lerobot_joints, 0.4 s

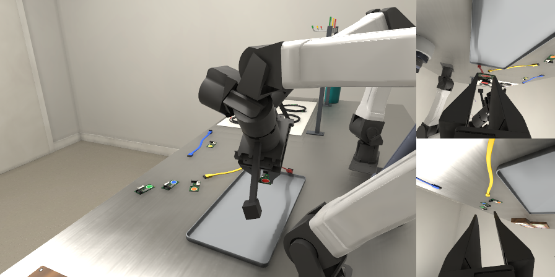R joints 37 -9 127 16 78 -33, 350 -67 903, 43 59 -69, -90 35 -26, 27. L joints 10 -38 134 67 48 -67, 200 191 924, 10 -70 -71, 99 13 1, 24. Camera 18 665 1193, 51 -78 -35, -84 -54 -2
{"right_j1.pos": 36.8, "right_j2.pos": -8.9, "right_j3.pos": 127.3, "right_j4.pos": 16.4, "right_j5.pos": 77.7, "right_j6.pos": -33.0, "right_grip.pos": 36, "left_j1.pos": 9.6, "left_j2.pos": -37.7, "left_j3.pos": 133.9, "left_j4.pos": 67.4, "left_j5.pos": 47.9, "left_j6.pos": -66.9, "left_grip.pos": 32}

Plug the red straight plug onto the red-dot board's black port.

{"right_j1.pos": 40.2, "right_j2.pos": 16.4, "right_j3.pos": 104.6, "right_j4.pos": 21.1, "right_j5.pos": 80.6, "right_j6.pos": -19.1, "right_grip.pos": 36, "left_j1.pos": -10.0, "left_j2.pos": -32.5, "left_j3.pos": 148.5, "left_j4.pos": 65.2, "left_j5.pos": 45.1, "left_j6.pos": -93.3, "left_grip.pos": 18}
